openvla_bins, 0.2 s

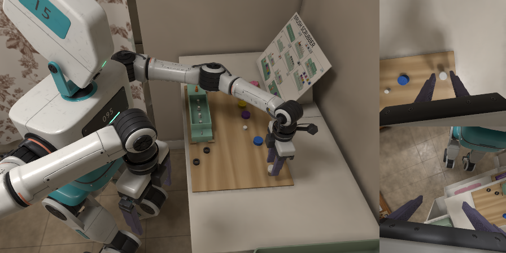R -88 183 710, 2 68 73, 42 -67 61, 128. L 290 138 1046, 3 68 73, 9 73 -68, 46. Base. Camera 926, -2 -68 -73

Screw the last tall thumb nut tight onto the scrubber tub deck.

128 128 128 128 128 128 255 128 130 130 128 128 128 11 128 128 128
